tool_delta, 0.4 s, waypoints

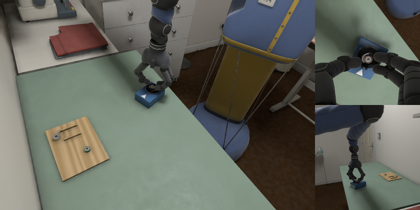R 39 569 657, -1 100 0, 96 1 -29, 24, tips 0 -24 159, 15 22 161, -15 23 161. Camera 1433, 8 72 69, 99 -10 0

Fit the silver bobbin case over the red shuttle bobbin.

R482488475507481501500t500501500i500500500m500500500
